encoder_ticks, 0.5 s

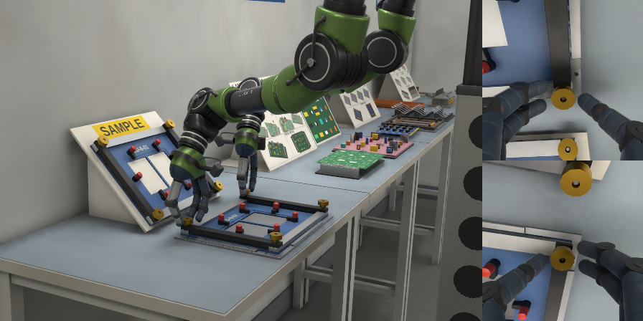R joints -5 6 69 39 -83 73, 461 -118 41, 1 -1 -100, 25 -97 1, 31, tips 0 -25 145, 12 24 147, -12 24 147. L joints -19 5 71 -39 -84 -73, 463 159 41, 1 -1 -100, 17 99 -1, 32, tips 0 25 145, 12 -24 147, -12 -24 147. Torso joints 825. Base. Camera -228 1308 468, 43 -88 -22, -89 -45 3
1989,2113,2835,2495,1099,2878,31,0,-25,145,12,24,147,-12,24,147,1828,2100,2851,1602,1094,1220,32,0,25,145,12,-24,147,-12,-24,147,825,0,0,2048

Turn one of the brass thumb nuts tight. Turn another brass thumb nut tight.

1900,2246,2657,2138,801,2175,31,0,-25,145,12,24,147,-12,24,147,1920,2230,2679,1963,791,1920,32,0,25,145,12,-24,147,-12,-24,147,825,0,0,2048
